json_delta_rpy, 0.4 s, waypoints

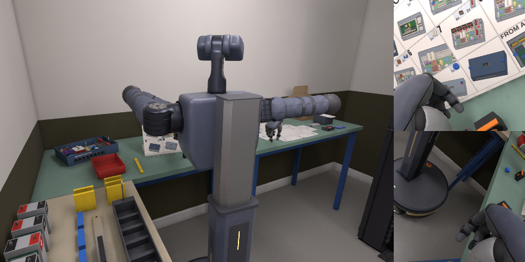R 287 -507 90, 3 -12 -99, -15 98 -13, 18, tips 15 24 124, 15 70 125, 7 44 73, -10 40 66, -21 39 60. L 408 23 82, 14 3 -99, -98 -17 -14, 12, tips 15 -28 124, 15 -66 125, 6 -43 74, -10 -40 66, -22 -39 60. Base. Camera -730 380 547, 89 -34 -31, -36 -93 1

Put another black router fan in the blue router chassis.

{"right": {"position": {"x": 0.1, "y": -0.5, "z": -0.6}, "rotation": {"roll": 0.0, "pitch": -0.7, "yaw": -0.4}, "grip": 0.18, "thumb": {"thumb_x": 0.1, "thumb_y": 0.8, "thumb_z": 0.0}, "index": {"index_x": 0.3, "index_y": -0.8, "index_z": 0.0}, "middle": {"middle_x": -0.1, "middle_y": 0.3, "middle_z": -0.6}, "ring": {"ring_x": 0.0, "ring_y": -0.1, "ring_z": -0.1}, "little": {"little_x": -0.7, "little_y": 0.1, "little_z": -0.5}}, "left": {"position": {"x": -1.0, "y": -1.9, "z": -30.4}, "rotation": {"roll": 0.1, "pitch": 0.0, "yaw": 0.0}, "grip": 0.17, "thumb": {"thumb_x": 0.0, "thumb_y": 3.0, "thumb_z": 0.0}, "index": {"index_x": 0.0, "index_y": -3.0, "index_z": 0.0}, "middle": {"middle_x": -0.2, "middle_y": -0.3, "middle_z": -0.3}, "ring": {"ring_x": 0.0, "ring_y": 0.8, "ring_z": -0.5}, "little": {"little_x": 0.1, "little_y": -0.6, "little_z": -0.4}}, "base": {"forward": 0.0, "left": 0.0, "turn_left": -0.1}}
